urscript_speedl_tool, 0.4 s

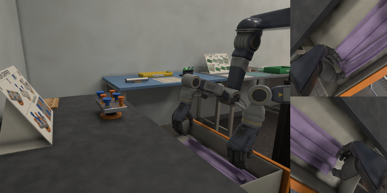R 202 394 891, 35 91 20, -79 40 -46, 33, tips 15 23 124, 21 70 126, 4 70 125, -12 71 121, -28 73 109. L 344 388 627, 39 91 13, 87 -42 28, 32, tips 15 -23 124, 21 -70 125, 4 -70 125, -12 -71 122, -28 -73 109. Base. Camera 1213, 0 25 97, 100 0 0

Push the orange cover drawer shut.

speedl(in_tool([-0.001, -0.039, -0.058, -0.57, -0.04, -0.20]), a=5) # right
rq_move(167) # right
set_thumb([0.000, 0.000, 0.000]) # right
set_index([0.000, 0.000, 0.000]) # right
set_middle([0.000, 0.000, 0.000]) # right
set_ring([0.000, 0.000, 0.000]) # right
set_little([0.000, 0.000, 0.000]) # right
speedl(in_tool([-0.003, 0.029, -0.063, 0.00, 0.00, 0.00]), a=5) # left
rq_move(172) # left
set_thumb([0.000, 0.000, 0.000]) # left
set_index([0.000, 0.000, 0.000]) # left
set_middle([0.000, 0.000, 0.000]) # left
set_ring([0.000, 0.000, 0.000]) # left
set_little([0.000, 0.000, 0.000]) # left
set_base([0.000, 0.000, 0.000])
